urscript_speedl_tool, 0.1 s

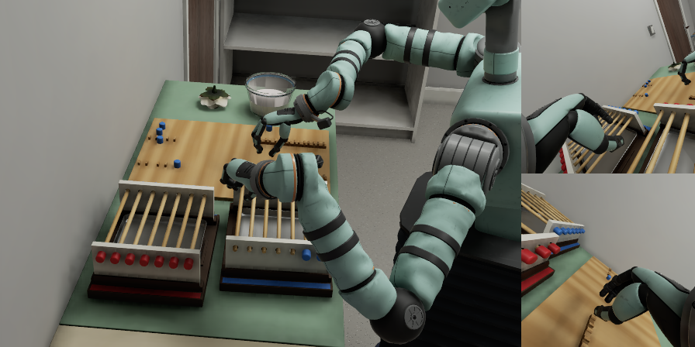R 48 799 1336, -26 96 -13, -96 -23 16, 15, tips 13 26 105, 20 53 105, 6 53 105. L -9 712 1044, -10 88 45, 83 33 -46, 15, tips 13 -21 105, 13 -59 105, 5 -37 62. Base. Camera 890, 2 54 84, 100 -4 0

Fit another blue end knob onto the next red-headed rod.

speedl(in_tool([0.000, 0.000, 0.000, 0.00, 0.00, 0.00]), a=5) # right
rq_move(208) # right
set_thumb([0.000, 0.000, 0.000]) # right
set_index([0.000, 0.000, 0.000]) # right
set_middle([0.000, 0.000, 0.000]) # right
speedl(in_tool([0.000, 0.000, 0.000, 0.00, 0.00, 0.00]), a=5) # left
rq_move(207) # left
set_thumb([0.000, 0.000, 0.000]) # left
set_index([0.000, 0.000, 0.000]) # left
set_middle([0.000, 0.000, 0.000]) # left
set_base([0.000, 0.000, 0.00])
